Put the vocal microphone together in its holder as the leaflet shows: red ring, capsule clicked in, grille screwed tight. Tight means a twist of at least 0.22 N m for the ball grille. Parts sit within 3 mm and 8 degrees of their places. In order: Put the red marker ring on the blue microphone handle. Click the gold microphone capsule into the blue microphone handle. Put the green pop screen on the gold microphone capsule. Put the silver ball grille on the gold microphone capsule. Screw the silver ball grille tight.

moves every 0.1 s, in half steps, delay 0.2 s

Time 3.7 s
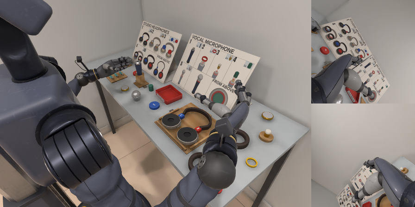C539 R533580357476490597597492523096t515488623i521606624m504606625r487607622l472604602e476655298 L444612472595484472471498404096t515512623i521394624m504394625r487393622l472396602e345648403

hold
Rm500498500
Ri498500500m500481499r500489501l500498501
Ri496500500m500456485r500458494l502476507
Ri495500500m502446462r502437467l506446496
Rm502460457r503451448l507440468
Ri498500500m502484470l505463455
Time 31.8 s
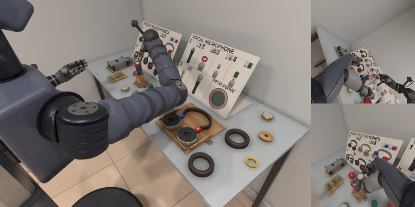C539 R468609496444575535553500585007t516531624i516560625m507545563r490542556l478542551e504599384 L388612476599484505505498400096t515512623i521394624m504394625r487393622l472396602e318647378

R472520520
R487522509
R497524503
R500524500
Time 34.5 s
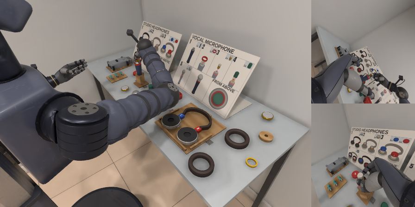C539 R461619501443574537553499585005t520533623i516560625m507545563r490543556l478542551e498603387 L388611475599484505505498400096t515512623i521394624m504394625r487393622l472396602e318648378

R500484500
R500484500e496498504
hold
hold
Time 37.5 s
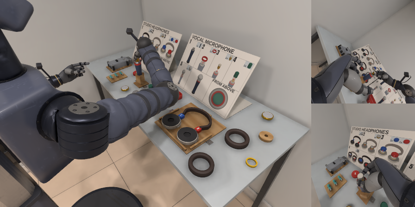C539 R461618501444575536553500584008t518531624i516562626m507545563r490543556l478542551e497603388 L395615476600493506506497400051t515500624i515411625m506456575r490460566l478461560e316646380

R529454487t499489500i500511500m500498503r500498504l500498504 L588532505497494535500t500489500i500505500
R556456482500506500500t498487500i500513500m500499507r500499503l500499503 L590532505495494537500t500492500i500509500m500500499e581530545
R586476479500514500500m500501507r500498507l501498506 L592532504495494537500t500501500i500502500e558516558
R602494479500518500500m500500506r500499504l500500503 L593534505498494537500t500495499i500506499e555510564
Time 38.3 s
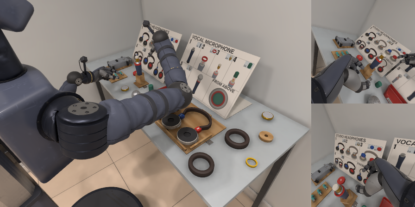C539 R487610496449574543565500576030t516516624i515578626m506544573r490541563l478540557e507599380 L435631479590543512515497401027t515482624i515425625m506456574r490460566l478461560e345657401

R511500498r500500502l501500501 L593532505495496537500e572474583
Rr500499501 L589530503497496532500e568464587
Rl500499501 L583530503498496531500e567462577
Rl500499501 L565524503497496524500e556464560
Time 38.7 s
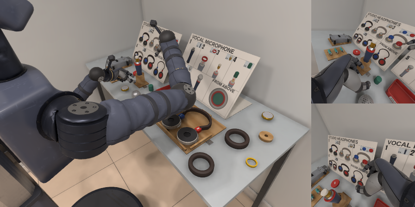C539 R494610494450574545567500574030t515516624i515578626m506544574r490541566l479540559e510599377 L455639480574565514520498402029t515484624i515423625m506456575r490460566l478461560e360654418

L542514502498498515500e534470544
L517506501500500508500e512478532
L503502500e499486520
Le497494511
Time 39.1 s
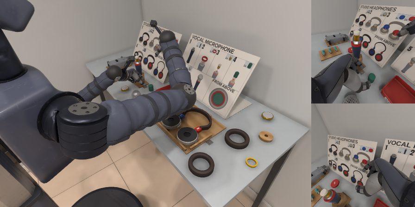C539 R494610494451574545567500574030t515516624i515578626m506544574r490540566l478539560e510599377 L467644480563576515522500402029t515484624i515423625m506456575r490460566l478461560e371646432

R500500500
hold
hold
hold
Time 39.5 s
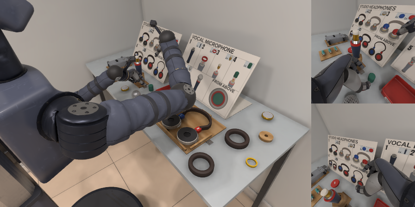C539 R494610495451574545567500574030t515516624i515578626m506544574r490540566l478539560e510599378 L467645480563577514522500402029t515484624i515423625m506456575r490460566l478461560e371645435

hold
L514516504499498501500
L527534506
L532540506e512494505
L531538504e506486516
L522528507e505490512
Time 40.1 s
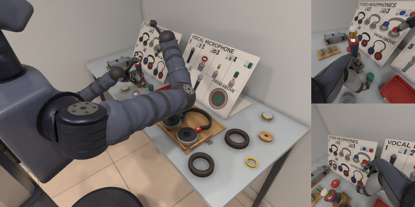C539 R494610494451574545567500574030t515516624i515578626m506544574r490540566l478539560e510599378 L470648481562577514523500403029t515484624i515423625m506456575r490460566l478461560e373645434

L514520504
L507510499
hold
L500500500
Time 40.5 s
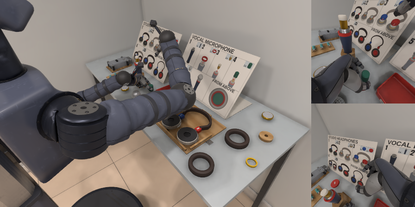C539 R494610495451574545567500574030t515516624i515578626m506544574r490540566l478539560e510599378 L475655483562577514523500403029t515484624i515423625m506456575r490460566l478461560e375643436

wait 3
Lt500495500i500504500
hold
Lt500495500i500504500
Lt500496500i500504500
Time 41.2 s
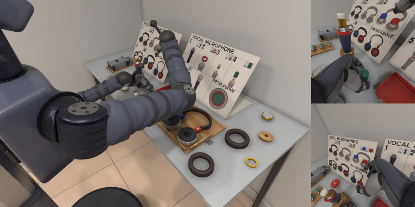C539 R494610494451574545567500574030t515516624i515578626m506544574r490540566l478539560e510599378 L475655482562577514523500403026t515481624i515425625m506456575r490460566l478461560e375643436

Lt500496500i500504500
Lt500496500i500504500
Lt500496500i500504500
Lt500496500i500504500
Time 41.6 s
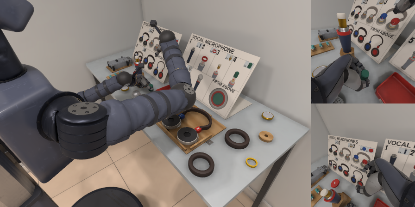C539 R494610494451574545567500574030t515516624i515578626m506544574r490540566l478539560e510599378 L475655482562577514523500403019t515477624i515429625m506456575r490460566l478461560e375643436

Lt500496500i500504500
Lt499500500i500501500
Lt500496499i500504499m500500499
Lt501491498i501509498m500500497r500500497l501500497
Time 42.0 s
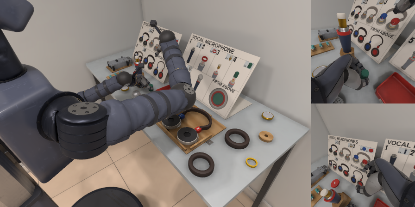C539 R494610494451574545567500574030t515516624i515578626m506544574r490540566l478539560e510599378 L475655482562577514523500403014t515473625i515432626m506456575r490460566l478461560e375643436

Lt501489497i501511497
Lm500500497r500500497
L500484500t501489497i501511497m500500497r500500497l501500498
L500458500m500500497r500500497l501500498
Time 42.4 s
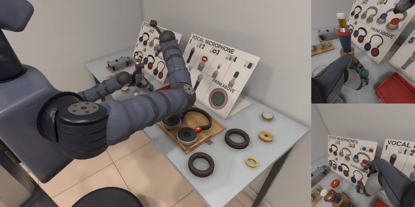C539 R494610495451574545567500574030t515516624i515578626m506544574r490540566l478539560e510599378 L475655482562577514523500403012t515472624i515434625m506456572r490460564l479461557e375643436

L486438494m500500497r500500497l500500498
L464428484m500500497r500500497l500500498e485490516
L443430476e471494518
L435434470m500500497r500499498l500499498e465498512
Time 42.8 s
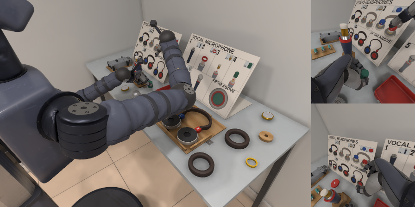C539 R494610495450574545567500574030t515516624i515578626m506544574r490540566l478539560e510599378 L473645481562577514523500403012t515472624i515434625m506456568r490460560l479461554e375641438

L431440468e466500509
L430440466m500500497e468498510
L428438471m500499498r499499499l500499499e474494513
L429434478e478488517
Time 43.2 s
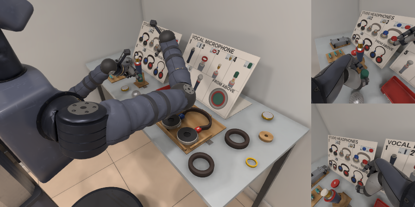C539 R494610495450574545567500574030t515516624i515578626m506544574r490540566l478539560e510599378 L460633476562577515523500403012t515472624i515434625m506456565r491460558l479460552e369641440

L439430498e489478526
L455428524t500489497r500499499l500499499e498468534
L475434552e505464539
L498448572e512462537
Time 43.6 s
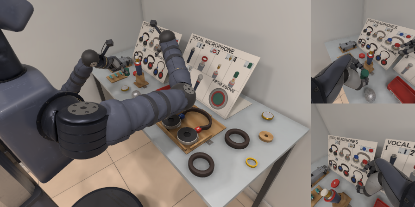C539 R494610494451574545567500574030t515516624i515578626m506544574r490540566l478539560e510599378 L446618472562577515523500403013t515472624i515434625m506455563r490459557l478459552e364638444

L517462584r500498499e517464533
L527470586e520464528
L527480575
L521488556
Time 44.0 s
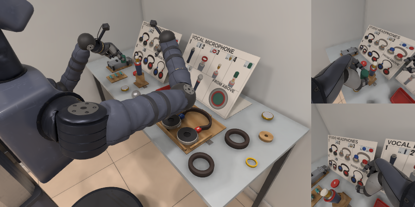C539 R494610495451574545567500574030t515516624i515578626m506544574r490540566l478539560e510599378 L444606486562577514523500403012t514472624i515434625m506455563r490458556l478458551e367630452

L514494533
hold
hold
hold
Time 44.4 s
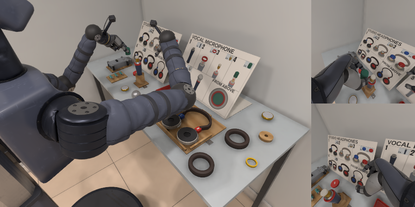C539 R494610495451574545567500574030t515516624i515578626m506544574r490540566l478539560e510599378 L448603499562577514522500403012t514472624i515434625m506455563r490457555l478458551e370625455

hold
hold
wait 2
L522504504
L545508508
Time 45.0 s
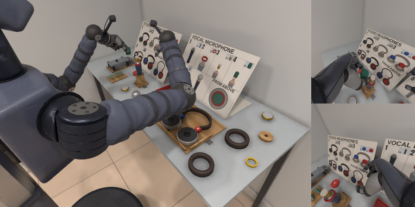C539 R494610495451574545567500574030t515516624i515578626m506544574r490540566l478539560e510599378 L449603499562577514523500403012t514472624i515434625m506455563r490457555l478458551e370625455

L551510508
L542512508501502499500
L522516504
L506520500
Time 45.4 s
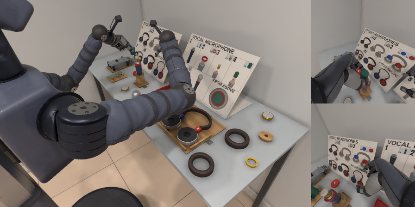C539 R494610495451574545567500574030t515516624i515578626m506544574r490540566l478539560e510599378 L458605501562577514522500403012t514472624i515434625m506455563r490457555l478458551e376624455

L500524500
L500526500
L500524500
L500524500
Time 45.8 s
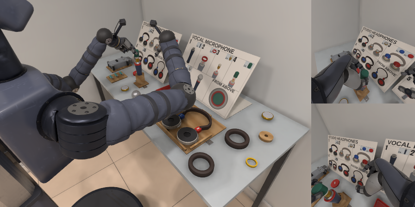C539 R494610494451574545567500574030t515516624i515578626m506544574r490540566l478539560e510599378 L459609501563577514522500402012t514472624i515434625m506455563r490457555l478458551e376626453

L499524499
L499522499t502489497e489508497
L500514500
hold
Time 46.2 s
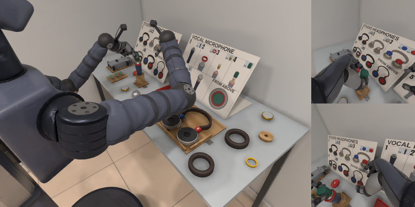C539 R494610495451574545567500574030t515516624i515578626m506544574r490540566l478539560e510599378 L459615501562577514522500402012t514472624i515434625m506455563r490457555l478458551e374629452

L500500500
hold
hold
Lt501495499i501506499
Lt500501500i500501500
